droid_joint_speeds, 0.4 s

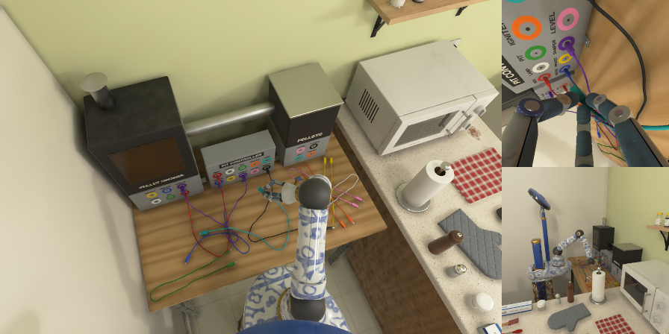R joints 20 46 -16 115 -91 -70 -112, 533 -54 104, 53 68 -50, -78 16 -60, 9, tips 0 -17 146, 8 5 151, -10 3 149. Torso joints 587. Base. Camera 9 180 1335, 47 -15 -87, -32 -95 -1

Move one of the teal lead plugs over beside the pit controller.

[0.16, 0.15, 0.04, -0.11, 0.08, -0.32, 0.50, 1.00, 0.000, 0.000, 0.000, 0.000, 0.000, 0.000, 0.000, 0.000, 0.000, 0.000, 0.000, 0.000, 0.000]
